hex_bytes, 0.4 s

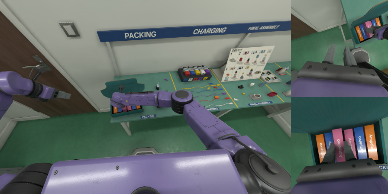R -172 656 382, -9 89 45, 98 0 20, 29. L -441 439 299, 15 91 40, 93 0 -36, 30. Base. Camera 742, 0 84 55, 100 0 0

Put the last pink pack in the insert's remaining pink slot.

7BB7FF872800800800BAD800800800800800800AEC800800800
